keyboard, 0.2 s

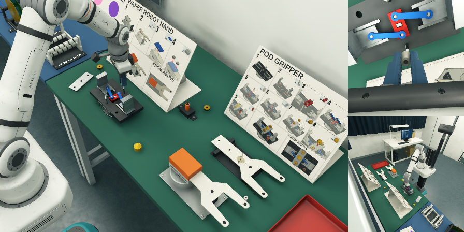R -200 1027 1054, -1 100 -1, -43 0 90, 13. Base. Camera 1142, 0 76 65, 100 0 0

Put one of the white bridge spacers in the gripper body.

> f2 w1 x13
